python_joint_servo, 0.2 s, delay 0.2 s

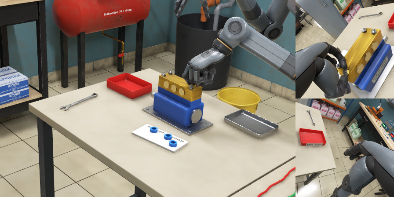R joints 10 10 -17 135 -1 -106 22, 480 -174 263, 0 0 -100, 100 0 0, 96, tips 17 -13 122, 29 106 123, 6 107 125, -18 107 121. L joints -7 28 -19 128 -2 -85 47, 475 259 144, 0 -1 -100, -94 -33 0, 6, tips 15 -30 107, 25 -60 109, 6 -44 69, -13 -40 61. Torso joints 738. Base. Camera 635 1745 787, 0 -90 -43, -100 -3 5
right.servo_j([0.167, 0.167, -0.305, 2.357, -0.026, -1.855, 0.382])
right.gripper.move(0.096)
right.move_thumb(0.017, -0.013, 0.122)
right.move_index(0.029, 0.106, 0.123)
right.move_middle(0.006, 0.107, 0.125)
right.move_ring(-0.018, 0.107, 0.121)
left.servo_j([-0.116, 0.481, -0.327, 2.239, -0.033, -1.482, 0.814])
left.gripper.move(0.006)
left.move_thumb(0.015, -0.030, 0.107)
left.move_index(0.025, -0.060, 0.109)
left.move_middle(0.006, -0.044, 0.069)
left.move_ring(-0.013, -0.040, 0.061)
torso.move(0.738)
base.move(0.000, 0.000, 0.000)

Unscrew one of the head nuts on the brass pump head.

right.servo_j([0.168, 0.167, -0.307, 2.357, -0.027, -1.856, 0.382])
left.servo_j([-0.127, 0.520, -0.304, 2.250, 0.053, -1.428, 0.728])
left.gripper.move(0.009)
left.move_thumb(0.017, -0.029, 0.107)
left.move_index(0.025, -0.064, 0.108)
left.move_middle(0.006, -0.044, 0.074)
left.move_ring(-0.013, -0.040, 0.066)
